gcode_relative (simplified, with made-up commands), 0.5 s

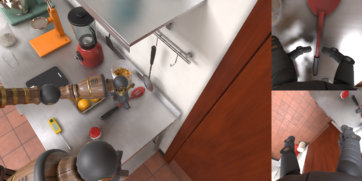R 665 39 503, 0 0 -100, 0 100 0, 126, tips 0 -75 145, 23 74 147, 0 74 147, -23 74 147. L 625 520 10, 0 0 -100, 70 -71 0, 26, tips 0 23 129, 23 -101 130, 0 -21 131, -23 -103 129. Camera 733 -36 1140, -3 50 -86, 99 10 3

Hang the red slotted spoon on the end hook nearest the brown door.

T1 G91 G1 X0.0 Y0.1 Z0.0
T2 G91 G1 X-0.2 Y-0.4 Z-4.8 A0.0 B0.0 C0.0 S15.5
T2 M100 (thumb) 0.0 -6.3 -0.1
T2 M100 (middle) 0.0 4.5 0.1
